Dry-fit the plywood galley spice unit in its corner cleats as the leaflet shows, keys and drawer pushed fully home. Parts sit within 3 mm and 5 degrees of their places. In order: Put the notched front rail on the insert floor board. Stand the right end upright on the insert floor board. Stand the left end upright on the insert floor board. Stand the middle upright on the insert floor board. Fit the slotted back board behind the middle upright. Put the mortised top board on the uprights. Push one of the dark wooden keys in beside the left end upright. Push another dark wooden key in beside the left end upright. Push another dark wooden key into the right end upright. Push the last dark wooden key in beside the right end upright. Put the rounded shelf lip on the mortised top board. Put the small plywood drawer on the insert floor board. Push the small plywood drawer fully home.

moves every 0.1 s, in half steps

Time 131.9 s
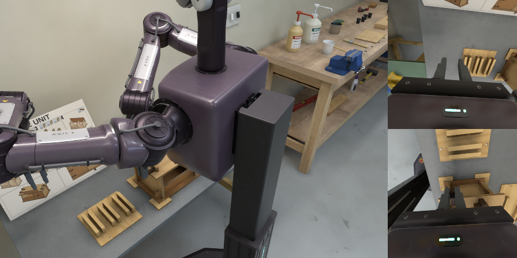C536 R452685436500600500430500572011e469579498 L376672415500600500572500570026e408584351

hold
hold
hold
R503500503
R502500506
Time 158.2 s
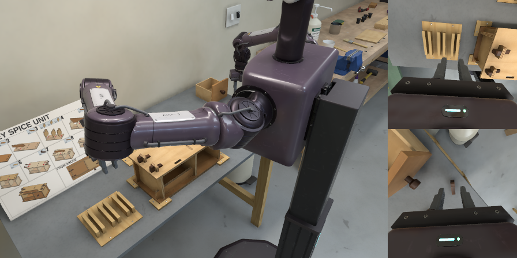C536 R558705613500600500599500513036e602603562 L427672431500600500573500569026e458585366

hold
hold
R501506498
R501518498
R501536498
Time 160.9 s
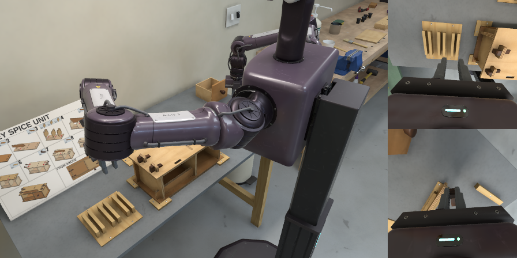C536 R548700582500600500599500486011e612602559 L427672431500600500573500569026e458585366

R471466406500524500500
R473466406498524501500
R473466406498524501500
R471466406500524500500
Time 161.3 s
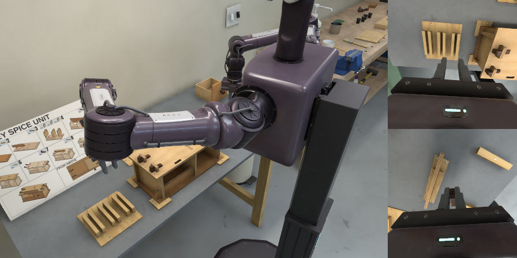C536 R542693561500600500595500468011e612601560 L427672431500600500573500569026e458585366

R471468406500524500500e461488510
R473468406498524501500e455482510
R473466406498524501500e442474509
R473466406498524499500e427458508
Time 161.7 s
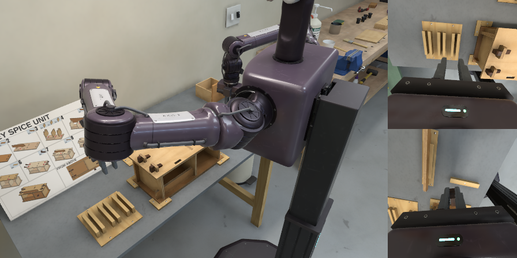C536 R535685540500600500587501451011e603597562 L427672431500600500573500569026e458585366

R471466406498524499500e422442505
R471466406500524500500e413438497
R474468408500524500500e414450491
R478476415498522501500e418468485
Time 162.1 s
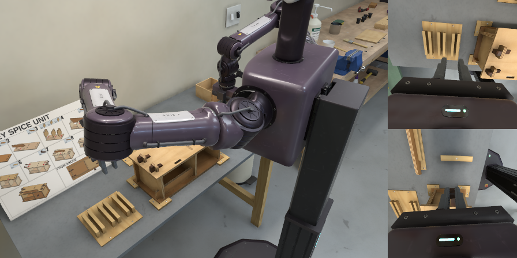C536 R529678520500600501577500436011e584585561 L427672430500600500573500569026e458585366

R482488428498518501500
R488510455498512501500
R495530478
R500532494
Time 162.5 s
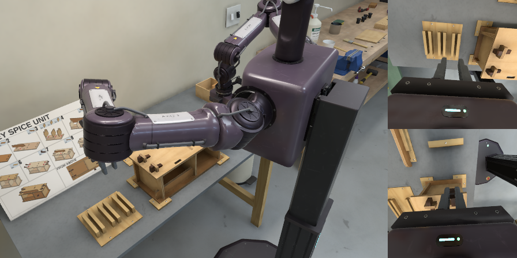C536 R526680508500600500570500429011e573584559 L427672430500600500573500569026e458585366

R502522499
R502510501
hold
hold
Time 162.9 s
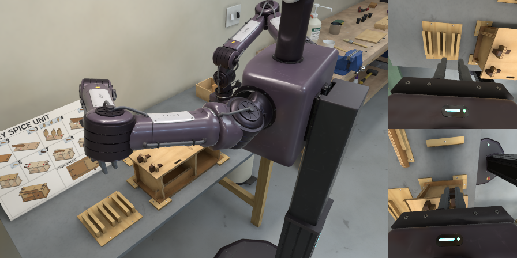C536 R526683509500600500570500429011e572586559 L427672430500600500573500569026e458585366

hold
hold
R502500501500502500500
R502502499
R503506497
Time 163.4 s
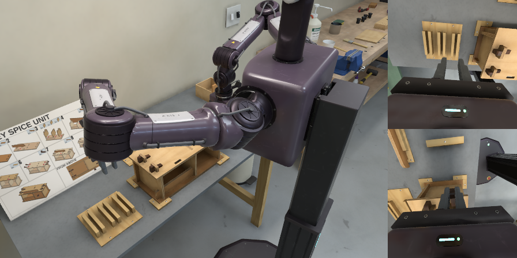C536 R526683509500600500570500428011e571586559 L427672430500600500573500569026e458585366

R503508497
R502510499
R501508498
R501502496
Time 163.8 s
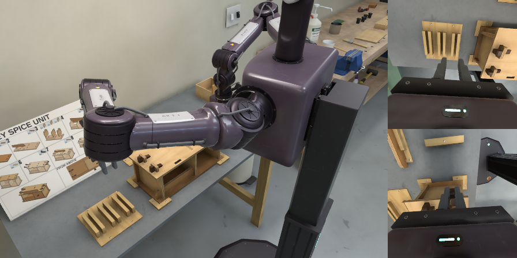C536 R526685508500600500570500428011e570588559 L427672430500600500573500569026e458585366

hold
R500498500
hold
R500500500
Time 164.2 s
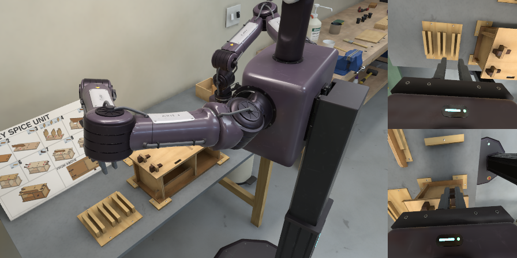C536 R525685508500600500570500428011e570588559 L427672430500600500573500569026e458585366

R501500502
R501498502
hold
R501500498
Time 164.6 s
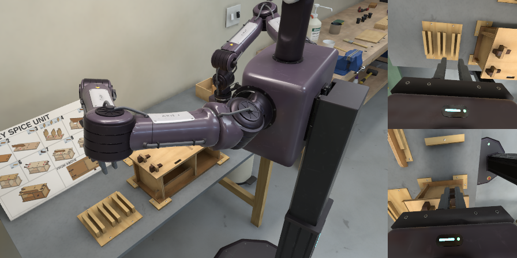C536 R525685508500600500570499429011e570588559 L427672430500600500573500569026e458585366

R503500497
R505498496
R503498497
hold
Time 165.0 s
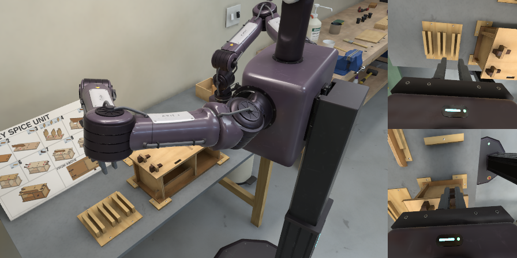C536 R525685507500600500570500428011e569588559 L427672430500600500573500569026e458585366

R502500499
R500500500
R498500499
R496498495
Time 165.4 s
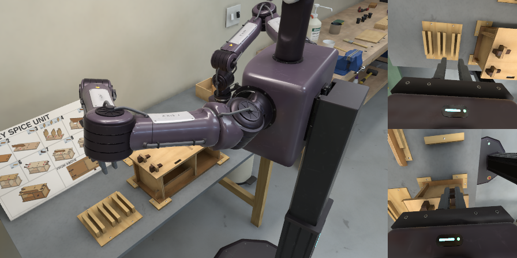C536 R524685507500600500570500428011e569588559 L427672430500600500573500569026e458585366

R496498493
R493500492
R493500492
R495498491
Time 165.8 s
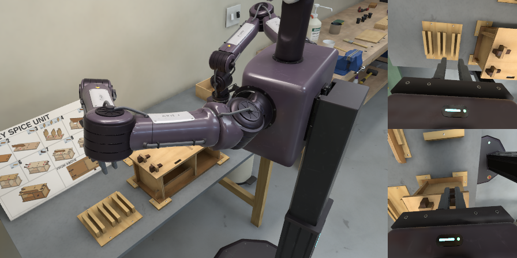C536 R523685505500600500570500429011e566588558 L427672430500600500573500569026e458585366

R496498493
R496500493
R495500491
R495498491e485492492
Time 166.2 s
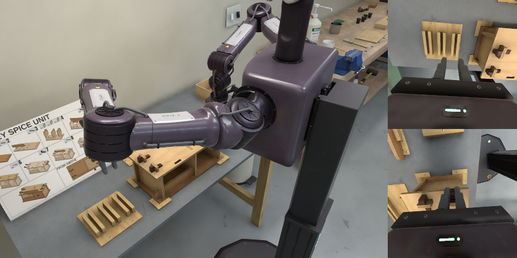C536 R521685504500600500570500428011e563588557 L427672430500600500573500569026e458585366

R496498493
R494498494
R493500492
R496500493
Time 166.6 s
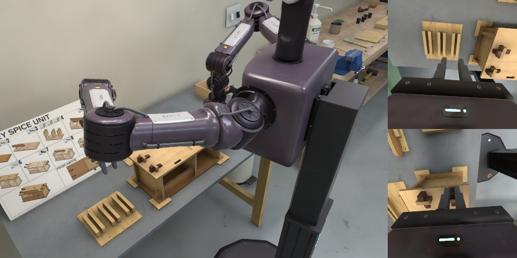C536 R519685502500600500570500428011e560587555 L427672430500600500573500569026e458585366

hold
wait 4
R504500501
hold
hold
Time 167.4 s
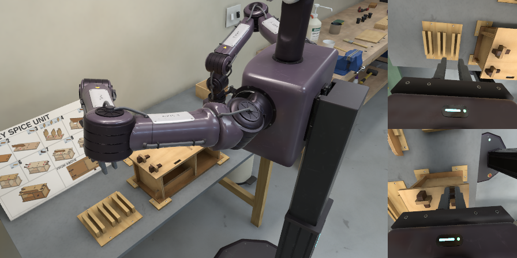C536 R519685502500600500570500428011e560587555 L427672430500600500573500569026e458585365

R502498501500500500515
hold
hold
hold
hold
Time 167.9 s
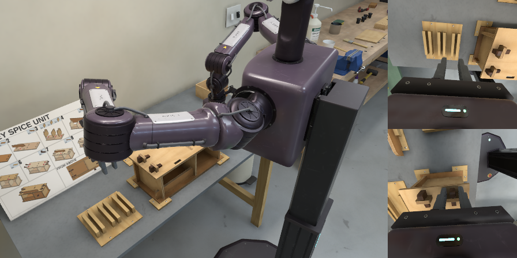C536 R519685502500600500570500428026e560587555 L427672430500600500573500569026e458585366

hold
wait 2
R502488499
R502474501500500500510
R505462509
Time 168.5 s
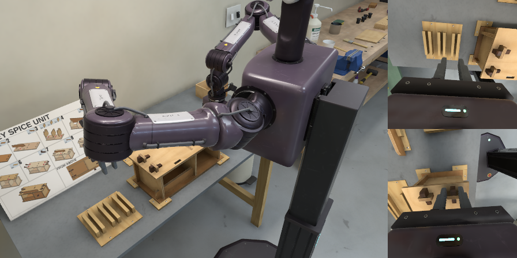C536 R519682502500600500570500428026e561585555 L427672430500600500573500569026e458585366

R506460521e528466502
R508476546e541464504
R508500569e552488513
R509520583e553510517
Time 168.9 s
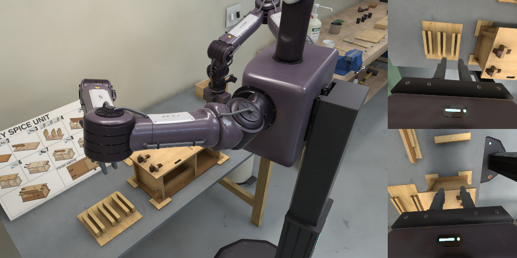C536 R520678514500600500570500428036e570580557 L427672430500600500573500569026e458585365

R511532591e551524518
R512538595e549534516
R514542594e544534514
R512540593502500501500
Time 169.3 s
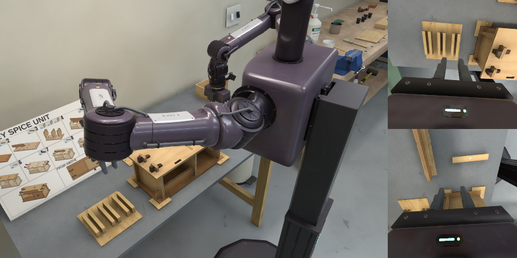C536 R521686532501600499570499428036e582586561 L427672431500600500573500569026e458585366

R512540593
R512540593
R509540591
R510538587e512534505
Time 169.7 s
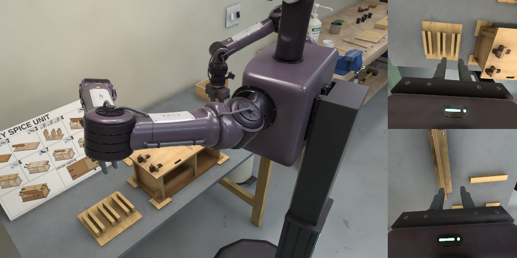C536 R523697556500600500570500429036e588591562 L427672430500600500573500569026e458585365

R510532579e507532504
R509520550e501518502
R503508518
hold
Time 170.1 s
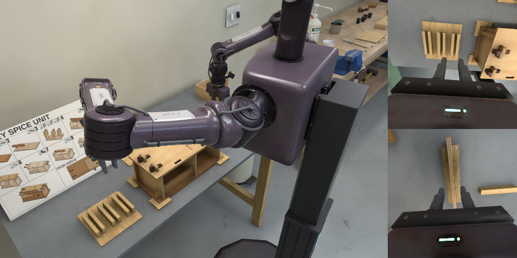C536 R524701565500600500570500428036e590596563 L427672431500600500573500569026e458584365

hold
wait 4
R501498498
hold
R501498498
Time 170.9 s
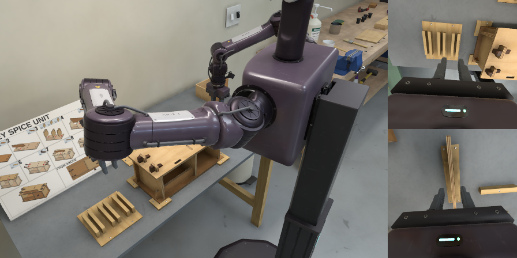C536 R524701565500600500570500428036e590596563 L427672430500600500573500569026e458584366

hold
hold
R501508498
R501520498
R502534499
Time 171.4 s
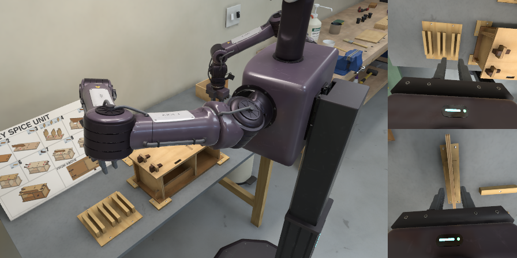C536 R524703564500600500570500428036e589597563 L427672430500600500573500569026e458584366

R502546501
R504550499
R502544499500500500464e483532499
R502528499e487524500
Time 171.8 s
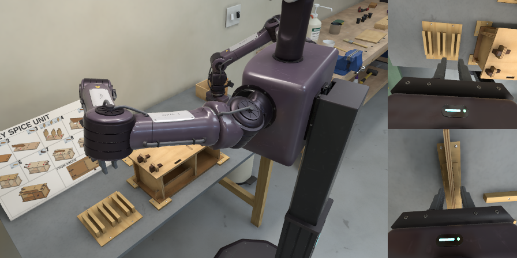C536 R524714565500600500570500429036e586602563 L427672431500600500573500569026e458585366

R502514499e492514500
R501504498 Le498500507
R503500497
hold
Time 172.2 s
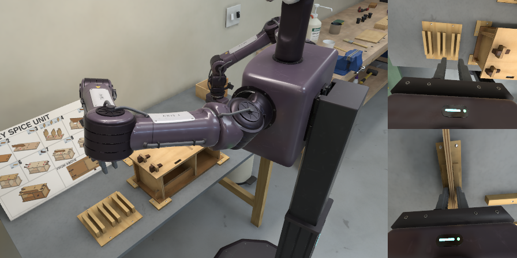C536 R524715564500600500570500428011e585603563 L427672431500600500573500569026e458585365

hold
R502500499
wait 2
R502492499
R502482499
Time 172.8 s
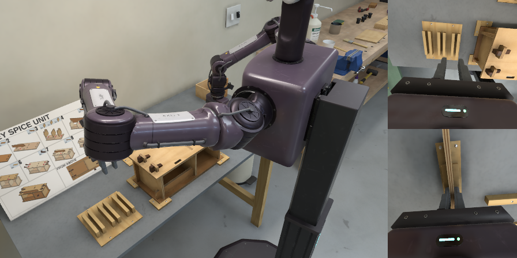C536 R524715564500600500570500429008e586603563 L427672431500600500573500569026e458585366

R501462496
R500446492
R497428482
R493414471
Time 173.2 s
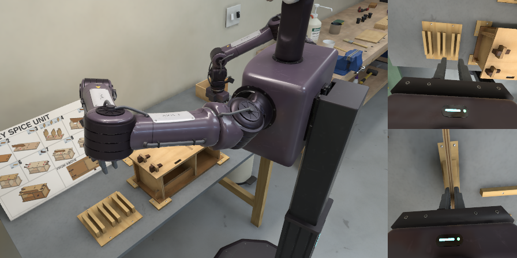C536 R524704563500600500570500428008e589599563 L427672431500600500573500569026e458585365

R489406466
R488404462
R489408457e490454495
R487416452e481438491
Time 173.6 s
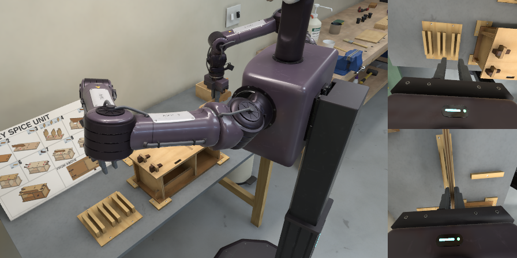C536 R521685556500600500570500428008e591591562 L427672430500600500573500569026e458585366

R485428444e474442489
R480444435e465450488
R477462424e452458486
R474476414e443468486
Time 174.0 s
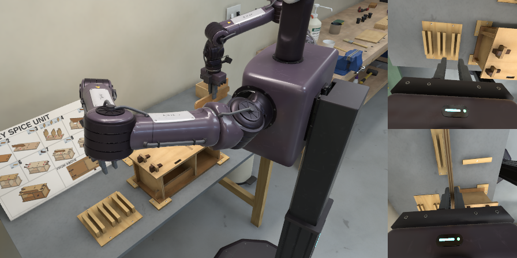C536 R516670540500600501570500428008e584580559 L427672430500600500573500569026e458585366

R471488406e435480485
R472496402e428488482
R471500400e422492478
R469500399e418494473
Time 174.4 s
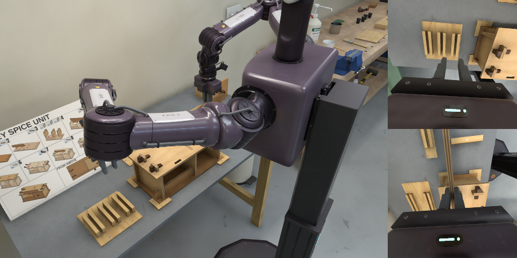C536 R510669519500600501570500428008e569576555 L427672430500600500573500569026e458584366

R471502398e417498467
R471500400e416498459
R471500400e418500452
R469500401e421490441
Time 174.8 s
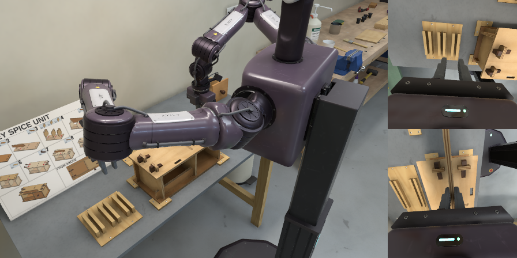C536 R503669496501600501570500428008e550575546 L427672430500600500573500569026e458585366

R471502400e426480429
R472502402e432490429
R475506411e438506435
R478512423
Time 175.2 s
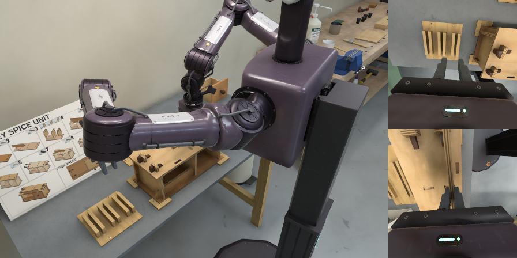C536 R496671474501600501570500428008e535573530 L427672430500600500573500569026e458584366

R487526452
R495538478
R500534494
R502524499
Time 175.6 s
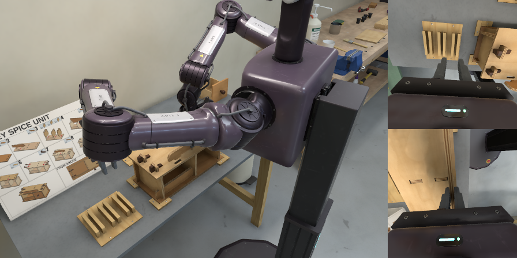C536 R493678467501600500570500428008e528578524 L427672430500600500573500569026e458584366

R504512501
hold
hold
hold
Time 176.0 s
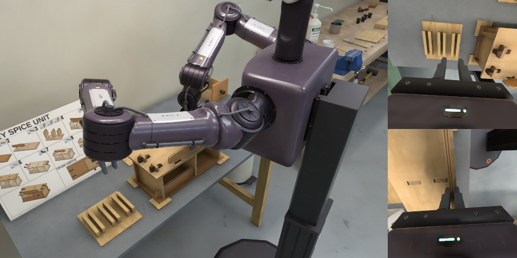C536 R493679467500600500570500428008e528579524 L427672430500600500573500569026e458584366

hold
hold
R503498503
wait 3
R504500501
